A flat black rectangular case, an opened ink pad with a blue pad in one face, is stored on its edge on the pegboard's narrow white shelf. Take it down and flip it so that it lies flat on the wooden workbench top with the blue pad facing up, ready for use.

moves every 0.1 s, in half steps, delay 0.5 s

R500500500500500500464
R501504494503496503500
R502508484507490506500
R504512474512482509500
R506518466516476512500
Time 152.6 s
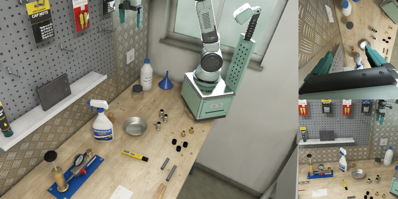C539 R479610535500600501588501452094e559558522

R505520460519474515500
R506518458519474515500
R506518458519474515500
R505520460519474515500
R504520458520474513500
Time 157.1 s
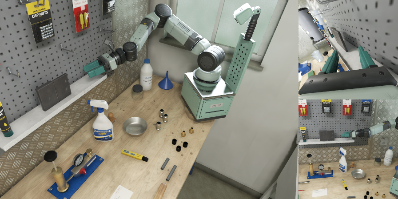C539 R432639460419520445446511583058e520605560

hold
R500502498500498500500
hold
hold
R491500488498496500500e490514491
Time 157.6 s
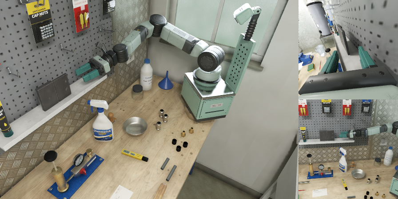C539 R427641455428517433432500573058e514619562

R480502473498490501500e480528481
R472504461497486503500e474536469
R471504456497484503500e474532463
R473502457495486503500
R478500462497488503500
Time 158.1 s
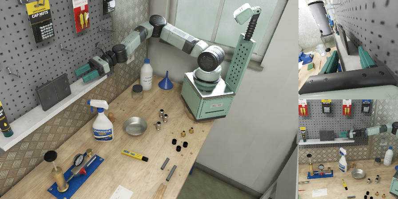C539 R426641454429517432431500572058e514620561

R483502469498492501500
R486502474498494501500
R492502484
hold
hold
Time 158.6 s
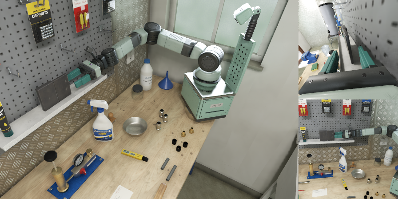C539 R419642443438513423422500562058e508627553

R500498500500500500460
R500500500500500500460
R500500500500500500460
hold
R500500500500500500463
hold
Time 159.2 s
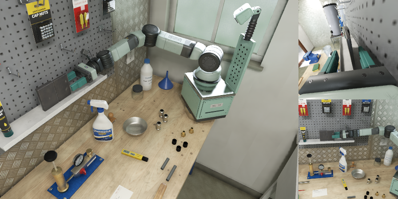C539 R417642439441512420419500559058e505628547

hold
hold
R502496500
R502482500500500500497
R507468497
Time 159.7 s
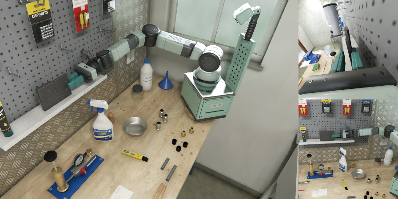C539 R417642439441512420419500559015e505628547

R530468485
R558474473e504506517
R578486465e501534521
R583496462e498544518
R569496467e496534507
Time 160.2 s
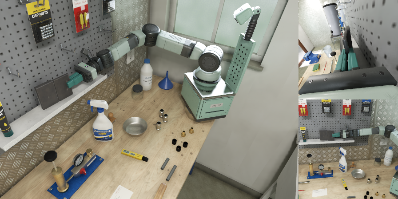C539 R417641439441512420419500559008e505627547

R548496479e497522503
R527498490
R509500496
hold
hold
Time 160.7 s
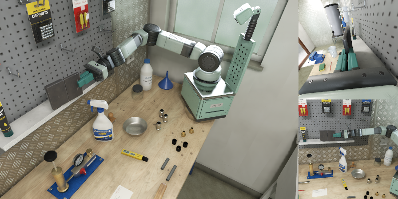C539 R433635431441512420420500559008e506629550

R515504508502500499500
R532508520507500496500
R556512534512502491500
R573514546517502488500
R586516553520502486500e549426553
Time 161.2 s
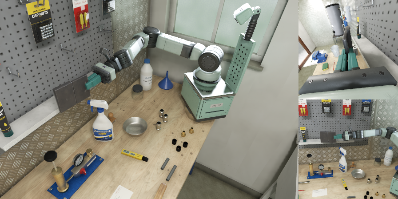C539 R439635429441512420420500559008e506632551

R590518554520502486500
R592520555520500486500
R591522557522500485500
R589524560524502485500e576412526
R588530564526504486500
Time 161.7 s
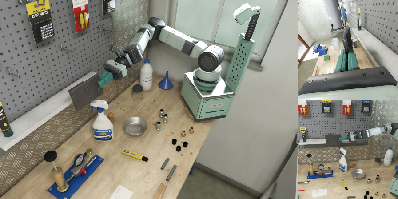C539 R453638437441525423420500560008e512622559

R577538567530504487500
R566546569533504489500
R552554566535506490500e566428481
R535558562535506492500
R521560560536506494500
